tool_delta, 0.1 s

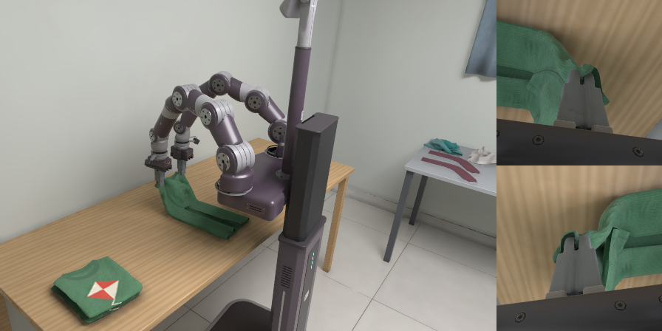R -255 777 1622, -1 100 0, 88 1 -48, 3. L -330 778 1494, -1 100 0, -88 -1 48, 3. Base. Camera 920, 3 41 91, 100 -7 0

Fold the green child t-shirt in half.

R500519481499500500498 L501483481501500500498 B500500500
